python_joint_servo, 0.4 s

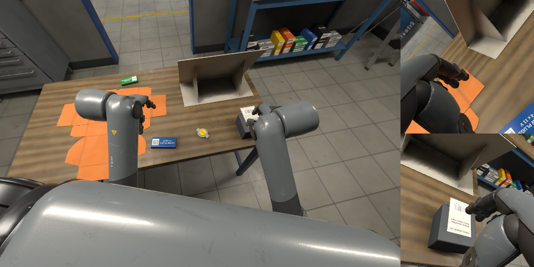R joints -4 11 -27 137 -9 -95 25, 444 -151 1013, 0 0 -100, 100 0 0, 96, tips 17 -13 122, 29 106 124, 6 107 125, -18 107 121. L joints -13 -1 -4 144 -1 -94 -1, 412 268 1013, 0 0 -100, -100 0 0, 96, tips 17 13 122, 29 -106 123, 6 -107 125, -18 -107 121. Torso joints 751. Base. Head 9 61. Camera 115 10 1488, 48 8 -87, 16 -99 0
right.servo_j([-0.074, 0.185, -0.472, 2.386, -0.164, -1.660, 0.442])
right.gripper.move(0.096)
right.move_thumb(0.017, -0.013, 0.122)
right.move_index(0.029, 0.106, 0.124)
right.move_middle(0.006, 0.107, 0.125)
right.move_ring(-0.018, 0.107, 0.121)
left.servo_j([-0.230, -0.010, -0.065, 2.508, -0.009, -1.643, -0.015])
left.gripper.move(0.096)
left.move_thumb(0.017, 0.013, 0.122)
left.move_index(0.029, -0.106, 0.123)
left.move_middle(0.006, -0.107, 0.125)
left.move_ring(-0.018, -0.107, 0.121)
torso.move(0.751)
base.move(0.000, 0.000, 0.000)
head.move(0.159, 1.061)

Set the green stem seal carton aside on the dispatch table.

right.servo_j([-0.060, 0.182, -0.462, 2.364, -0.154, -1.658, 0.441])
left.servo_j([-0.212, -0.007, -0.060, 2.486, -0.007, -1.644, -0.012])
base.move(0.013, 0.000, 0.000)
